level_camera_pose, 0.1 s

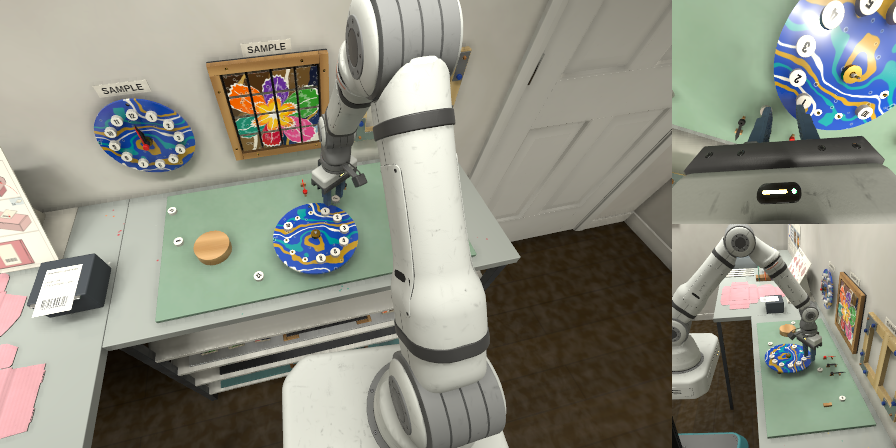R -7 661 584, -4 100 5, -72 0 -69, 34. Base. Head -7 53. Camera 748, 0 80 60, 100 0 0
R498665396496600505428500431034 B500500500 E500500

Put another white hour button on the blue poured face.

R500666406500600502413500451034
